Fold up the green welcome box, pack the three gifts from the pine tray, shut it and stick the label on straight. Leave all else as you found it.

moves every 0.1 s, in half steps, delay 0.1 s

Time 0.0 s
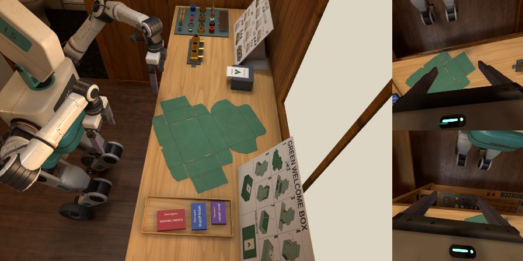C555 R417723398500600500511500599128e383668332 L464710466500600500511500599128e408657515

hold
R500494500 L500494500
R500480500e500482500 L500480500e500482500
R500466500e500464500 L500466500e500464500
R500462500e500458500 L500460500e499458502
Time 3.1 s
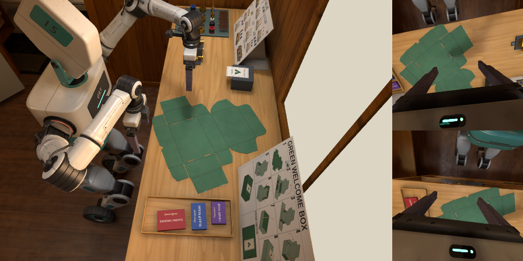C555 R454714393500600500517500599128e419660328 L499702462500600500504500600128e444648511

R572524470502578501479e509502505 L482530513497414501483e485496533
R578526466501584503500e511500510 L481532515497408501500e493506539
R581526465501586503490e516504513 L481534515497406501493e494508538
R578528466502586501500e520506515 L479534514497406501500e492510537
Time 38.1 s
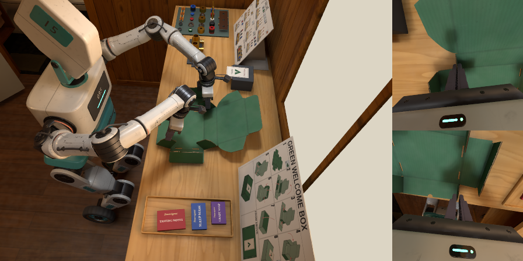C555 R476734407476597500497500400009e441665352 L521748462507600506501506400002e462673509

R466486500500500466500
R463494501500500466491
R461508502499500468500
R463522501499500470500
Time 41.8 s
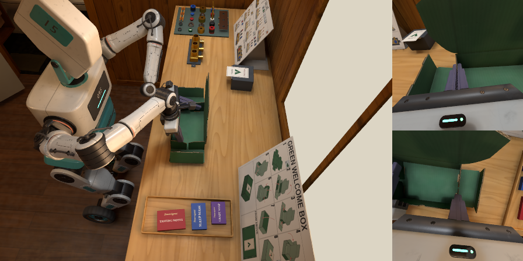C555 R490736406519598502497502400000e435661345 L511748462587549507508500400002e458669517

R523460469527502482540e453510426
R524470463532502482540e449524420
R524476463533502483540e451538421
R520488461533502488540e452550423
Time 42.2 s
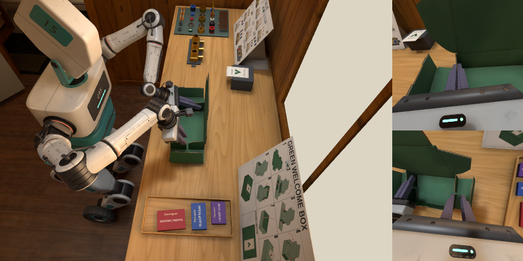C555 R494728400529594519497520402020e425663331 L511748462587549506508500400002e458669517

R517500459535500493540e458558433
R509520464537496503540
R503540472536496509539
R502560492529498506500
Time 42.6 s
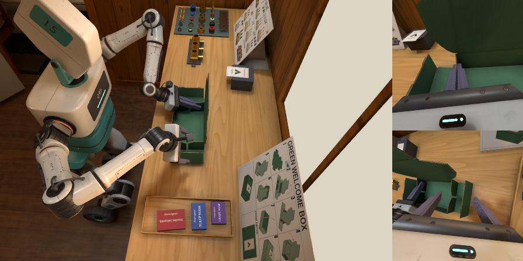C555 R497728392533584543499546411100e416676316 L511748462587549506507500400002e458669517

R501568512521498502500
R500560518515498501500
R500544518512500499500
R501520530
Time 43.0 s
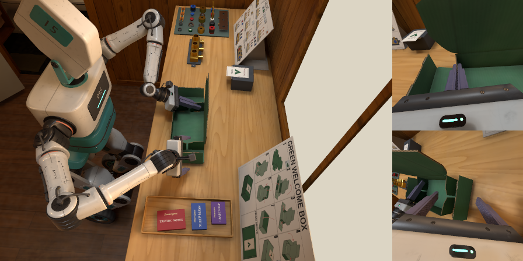C555 R497741392530576558499561421120e415687312 L511748462587549506508500400002e458669517

R502498544502500501497
R502482548502500501500
R502474544504500500490e517480515
R500464543512500499500 L498510499
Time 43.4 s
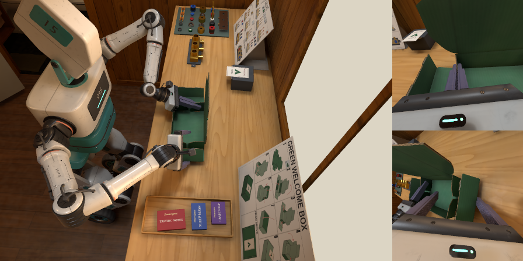C555 R498742400530574560498563423119e418687314 L511748462587549507508500400003e458669517

R501460541516500499475
R501472541516500499500
R502490539512500499463
R502510514510500498500
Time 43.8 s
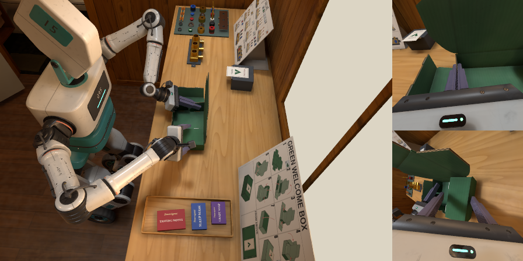C555 R498735410531568567498570429076e420685315 L511748462587549507508499400002e458669517

R499522488508502497483
R499518488
R502510496498500499500
R501510503484500501500
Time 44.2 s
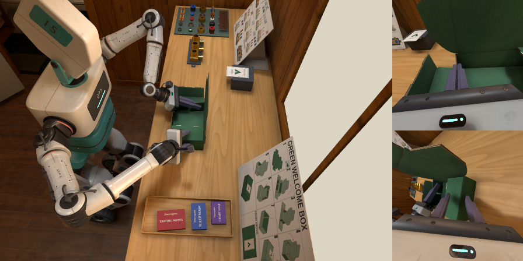C555 R498738409532565569499573432048e419688314 L511748462587549507508500400002e458669516

R503512504470502501500
R502512505464502500500
R500512504464502500496
R501514503462502499500e524440549
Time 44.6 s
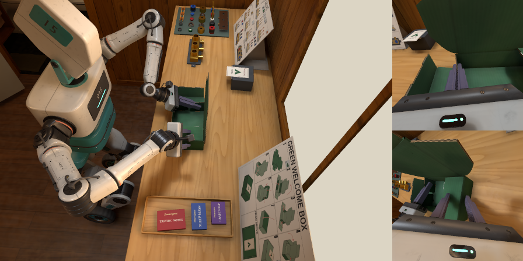C555 R498740410533578553498557418048e423680319 L511748462587549507508500400002e458669516

R500516500463502497493e524442555
R500516500463502497500e523448557
R501516498463502497500e523452559
R501520498464502495509e522456563
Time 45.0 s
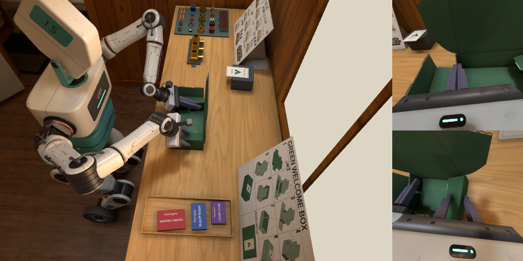C555 R498743410535589529498532405041e429668330 L511748462587549507508500400002e458670517

R502524496464498491522
R501516494460480486500
R499506488457462483533
R505496489457454483500
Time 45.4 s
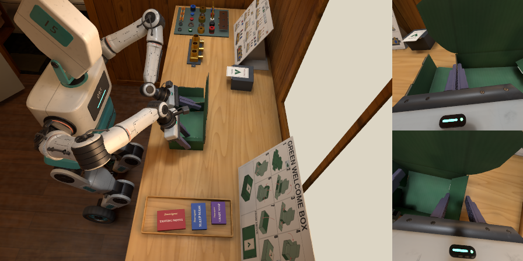C555 R498746409542590506509503400060e433660344 L511748462587549507508500400002e458669517

R511490492459454483500
R515486492456456484500
R514484494458460485500e497474537
R509490496473476491500
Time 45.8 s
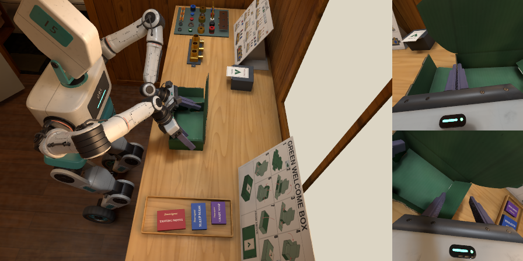C555 R500743408553584494540469414075e433655350 L511748462587548506508500400002e458669517

R504498497
hold
hold
R501496503479484496500
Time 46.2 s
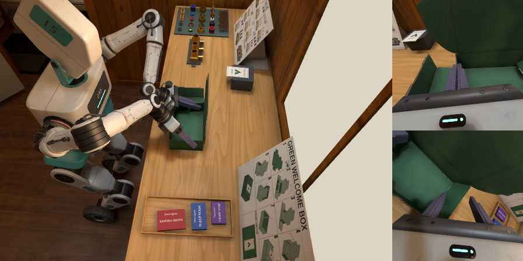C555 R501742407556582492545461419075e432653353 L511748462587548506507500400002e458669517

R503492508460468491500
R510490512454464492500
R515492510459468497500
R513506505475480501500
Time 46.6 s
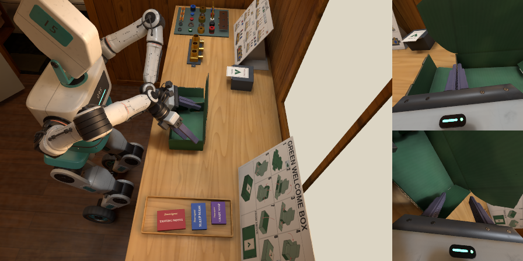C555 R502740409563576483557440444075e433650361 L511748462587548507508500400002e458669516

R504520500
R501522498497494501500
R499520497492490503500
R496518494484484505500e500498509
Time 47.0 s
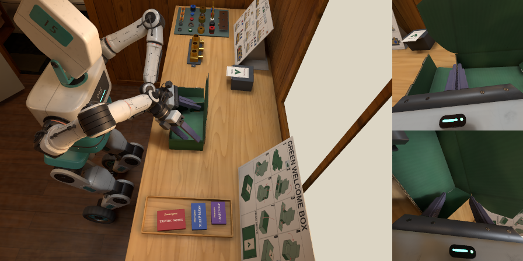C555 R503743410564575482562436454075e434651364 L511748462587548506507500400002e458669516

R496518491478478507500e497496510
R496518491476474508500
R496516491477472510500
R496514491481476511500
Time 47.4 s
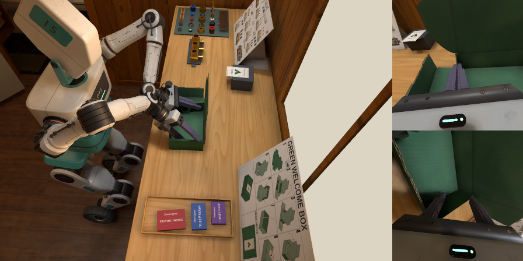C555 R502744409565573482568432473076e434650366 L511748462587548506507500400002e458670517

R496514494484482510500
R496514494
R495516493494496508500
R495520493
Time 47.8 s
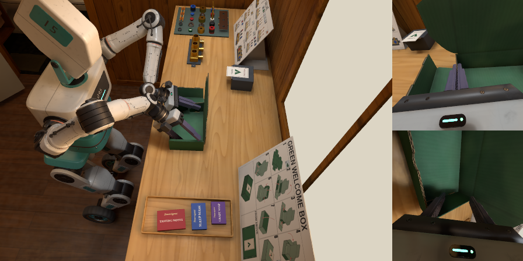C555 R502745409566573482572432488076e433650366 L511748461587548506507500400002e458670516

R495524493
R495530493
R496534491
R496536491
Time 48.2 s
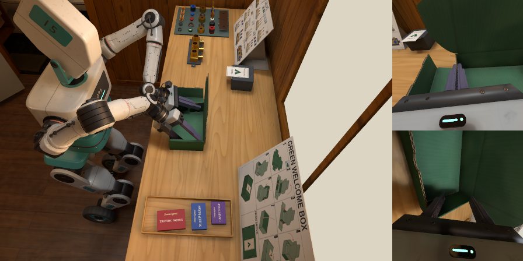C555 R502745409566573482572432489076e434650367 L511748461587548506507500400002e458670516

R496538491
R496538491
R496538491498502508500
R496538498500514509500
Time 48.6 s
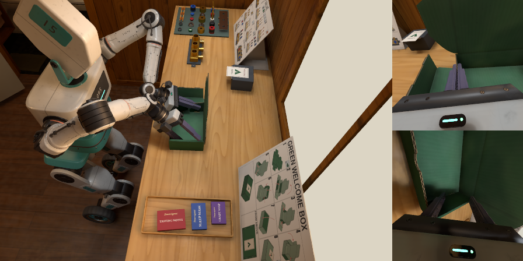C555 R502745409567572482572431490076e434651367 L511748461587548506507500400002e458670516

R497538505500524509500
R496540507502518510500
hold
hold
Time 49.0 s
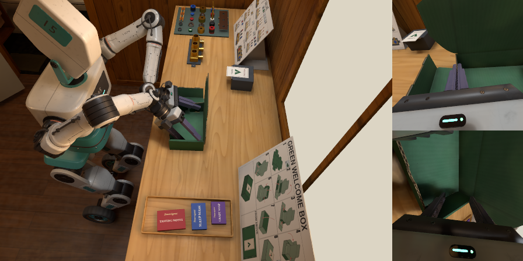C555 R503745410564572473570431483076e436652373 L511748461587548506507500400002e458670516

R495536502504502509500
hold
hold
R493504501
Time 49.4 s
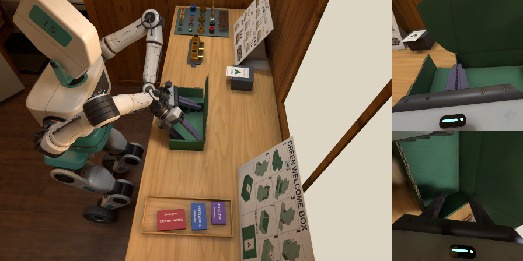C555 R503746410565571473570430483076e436652374 L511748461587548506507500400002e458670517

R494476504507502513490e485484481
R494466515520508510490
R495474527534516508481
R493498523548526511500
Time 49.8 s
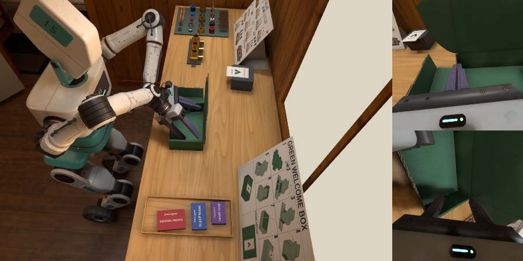C555 R501741412559577478573437474063e434649370 L511748461587548506507500400002e458670517

R491512518558532514487
R491516513562532514500
R491516513562534514488
R492516516560536515500e495532432
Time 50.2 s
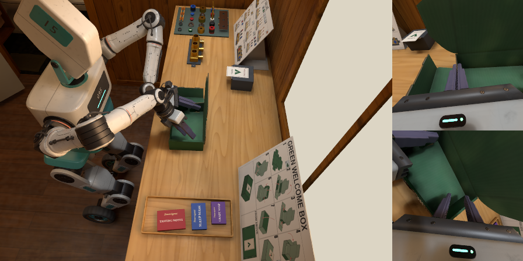C555 R499742416549587501567464435033e434654356 L511748461587548506507500400002e458669517

R493516519558538519489e494532441
R492518520553540523500
R493518523550542526491
R493518526547544531500
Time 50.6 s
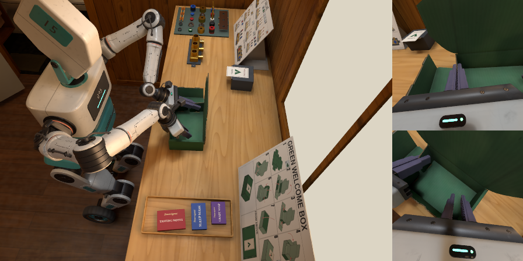C555 R498745419540588523548501412019e434661343 L511748461587548506507500400002e458669517

R493520526543546534490
R495524527541546534500
R496528525538540531500
R499534515524524519500
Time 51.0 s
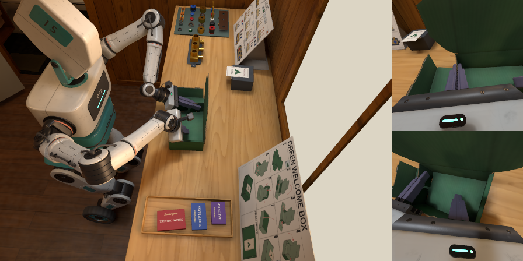C555 R496750426529585543506543410000e436670338 L511748461587548506507500400002e458669517

R500536504510508507500
R499524502502502501500
hold
hold
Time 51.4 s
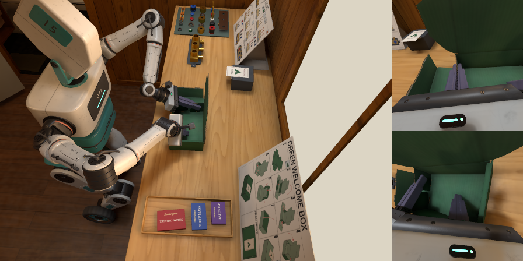C555 R496755427528583548496551414000e437675336 L511748461587548506507500400002e458669517

L501506503
L501502503499498502522
hold
L501500503
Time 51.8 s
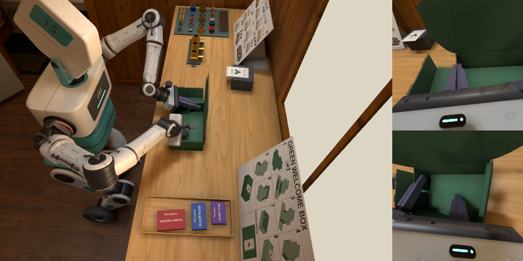C555 R496755427528583548496551414000e437674336 L511748461587549506507500400002e458669517

hold
hold
L504502502
L502498501e497492496
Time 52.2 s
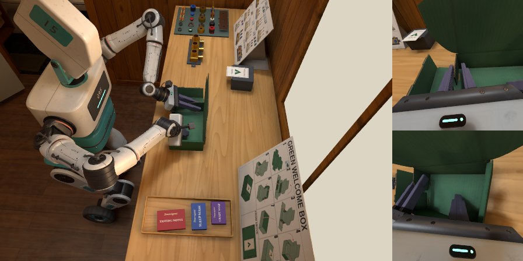C555 R496755427528583548496551414000e437674336 L511748462587549507508499400024e458669517

L494474499e487478503
L485450499500502500506e476466517
L481442506496504507500e462462543
L483448511492506516512e451466569
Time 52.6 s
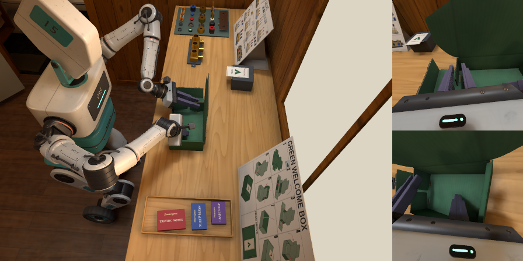C555 R496755427528583548496551414000e437675336 L508741462587550506507499400025e455665518

L485462517489508526500e445480584
L486474518487510529511e444494586
L489480517484510530500e448506579
L491484518483510529507e453514570
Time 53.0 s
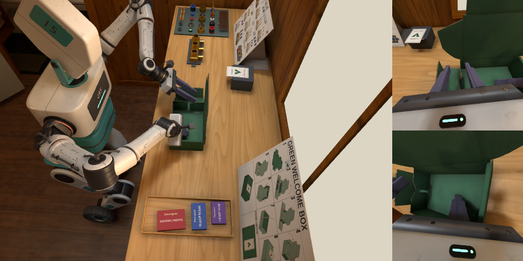C555 R496755427528583548496551414000e437675336 L505733465577563497502492400047e444660535

L491484518484510530500
L488484519485510528509
L488486519485510528500
L490488520484510530518
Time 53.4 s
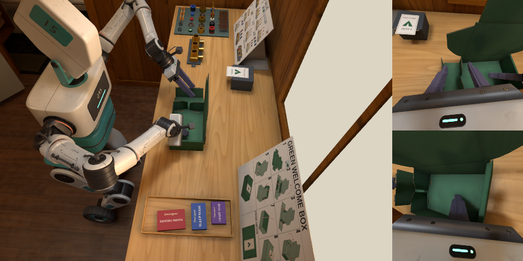C555 R496755427528583548496551414000e437674336 L502729469559579481497479402063e434664549

L490488520483510529500
L491492522481510528522
L493500528478508525500
L494510529476508521513
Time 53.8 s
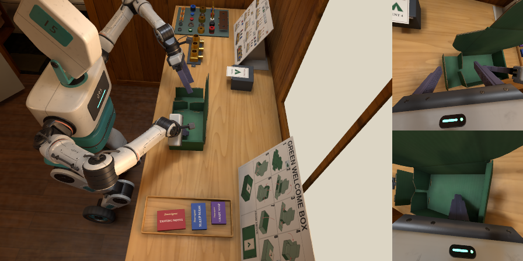C555 R496755427528583548496551414000e437674336 L500726474539585466496464407104e430671557

L498528526472508515500
L502544519469506511505
L501558503474502507500
L500564487481500502500
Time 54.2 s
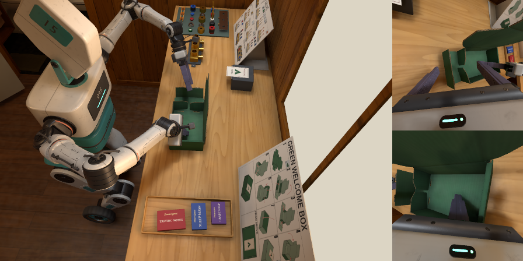C555 R496755427528583548496551414000e437674336 L499732479528581448497447415120e425683564

L500558482488500501500
L499542484491500500500
L499518472e511494492
L500496457497500501497
